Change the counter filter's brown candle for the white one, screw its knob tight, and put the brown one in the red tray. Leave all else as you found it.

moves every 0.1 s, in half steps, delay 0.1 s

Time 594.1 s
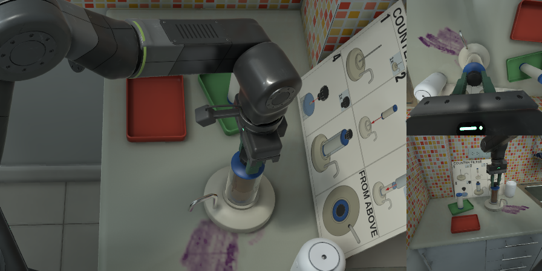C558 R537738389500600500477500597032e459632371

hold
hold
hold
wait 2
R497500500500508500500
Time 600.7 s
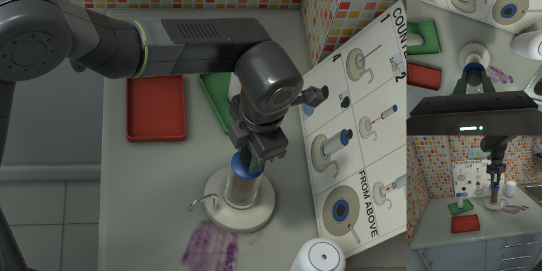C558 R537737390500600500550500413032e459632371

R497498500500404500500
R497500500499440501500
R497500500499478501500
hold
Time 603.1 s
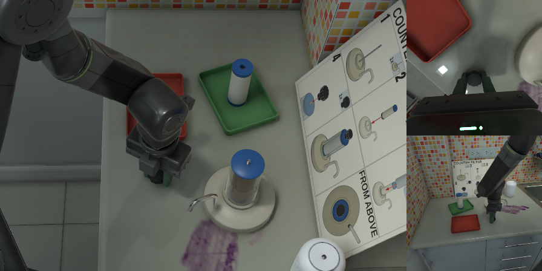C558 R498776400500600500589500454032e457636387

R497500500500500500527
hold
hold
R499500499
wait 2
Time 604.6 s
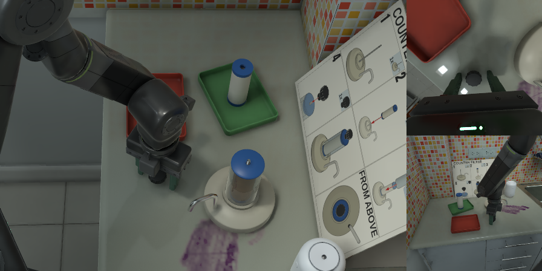C558 R498776400499600500589500454059e457636387

R497470500
R499438499
R500412497
R506400498
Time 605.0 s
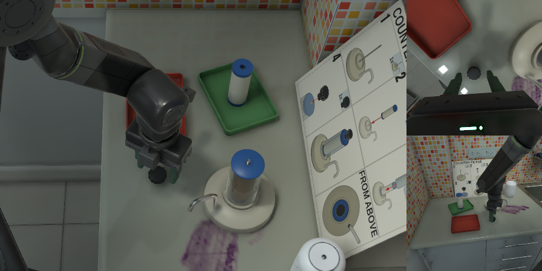C558 R498768400500600500589500454059e452633383

R519396494
R536400489500500500527
R558412484
R575426479
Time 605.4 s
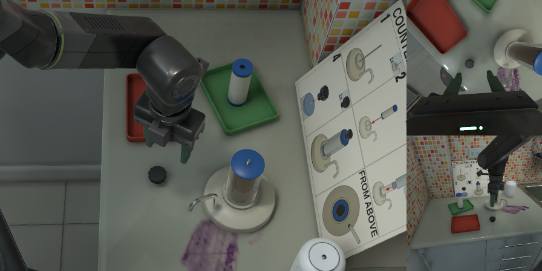C558 R504745399500600500589500454059e441625372

R588442476
R594454473
R595464472
R589474474
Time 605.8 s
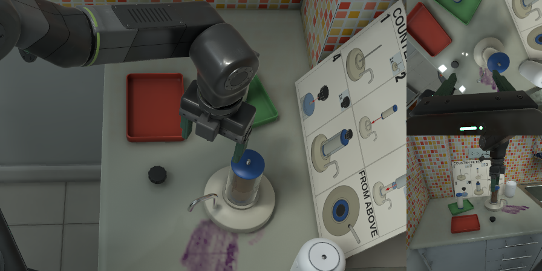C558 R524733393499600500589501454086e447626369

R568494480
R542512487
R517512495
hold
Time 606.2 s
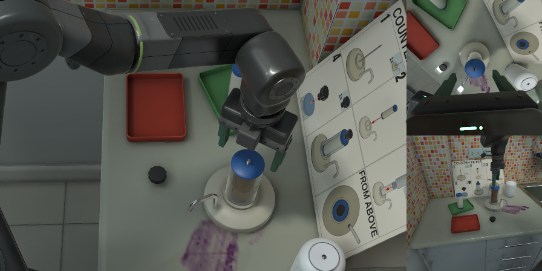C558 R537733389499600500589501454086e457631370

R497498500
hold
R499504499
R497522500
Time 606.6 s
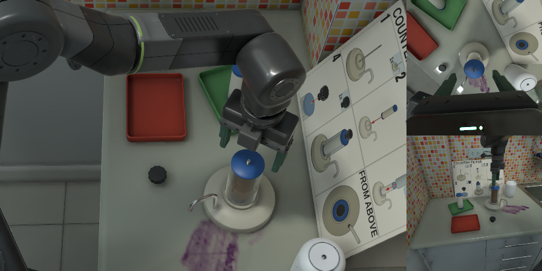C558 R537733389500600500589500454086e457631370

R499542501
R499556501
R499560499
R499552499
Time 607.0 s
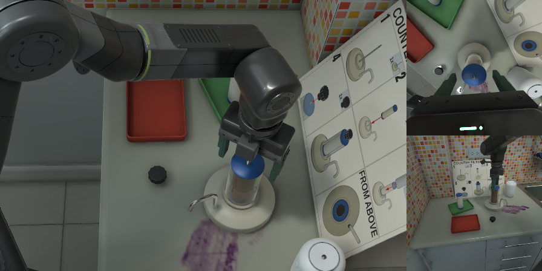C558 R537743389500600500589500454086e461633372

R497542500
R497522500
R497506500
hold
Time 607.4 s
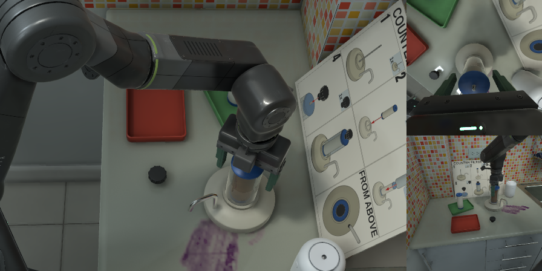C558 R537751389500600500589500454086e465636374

R499498499500500500460
R499498499500500500460
R499498499500500500460
hold
R497498500500500500460
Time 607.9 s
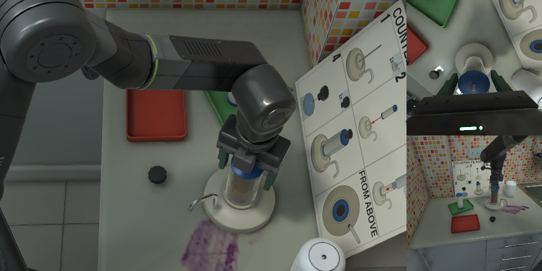C558 R537751389499600500589500454066e465636374

R497498500500500500490
R497498500500500500490
R499498501500500500490
hold
R499498499
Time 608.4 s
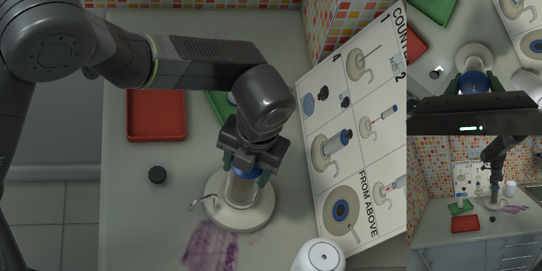C558 R537751389499600500589500454058e465636374

hold
hold
hold
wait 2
R497472500
